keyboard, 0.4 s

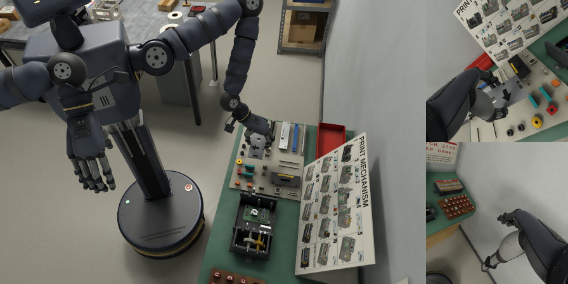R -284 544 374, 0 100 0, 22 0 -98, 96, tips 15 -12 123, 21 106 124, 4 106 125, -13 107 122, -28 104 102. L 107 898 686, 2 100 0, -97 2 25, 50, tips 15 -13 124, 24 -78 125, 7 -79 125, -10 -41 57, -21 -40 52. Base. Camera 1020, -6 79 62, 100 8 0

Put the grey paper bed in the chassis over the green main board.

L> a2 r23 s94 x15 little -1 -2 -2
